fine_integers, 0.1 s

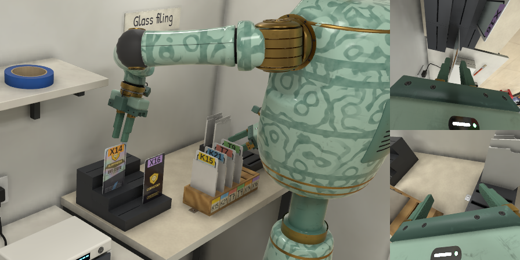R 449 -234 93, 67 51 -54, 60 -80 0, 110. L 483 259 241, -1 26 -97, -100 -6 0, 24. Base. Camera -607 1243 875, 59 -71 -38, -74 -67 10
44914,-23372,9326,-23859,-7976,-13033,10953,48334,25892,24090,-21406,20227,2787,2393,0,0,0

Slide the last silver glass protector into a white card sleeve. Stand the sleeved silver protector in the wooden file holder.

47144,-25224,9483,-25028,-6000,-13670,10953,48334,25894,24086,-21406,20228,2788,2393,6,-15,0
